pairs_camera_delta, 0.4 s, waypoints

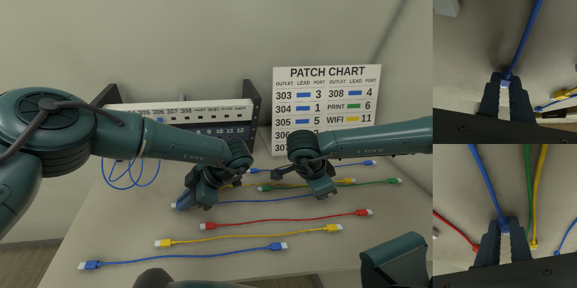R 296 136 509, 53 62 58, -10 -63 77, 13. L -92 158 481, -65 63 43, 9 62 -78, 13. Base. Head -17 39. Camera 445, 0 -78 -63

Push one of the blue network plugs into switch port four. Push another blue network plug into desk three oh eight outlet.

R: position x=-81 y=-67 z=-57 rotation rx=-0.3 ry=-19.1 rz=-15.3 grip=-6 | L: position x=-32 y=-67 z=-58 rotation rx=-0.2 ry=+19.6 rz=+15.5 grip=-6 | base forward=+0 left=+0 turn_left=+0.0
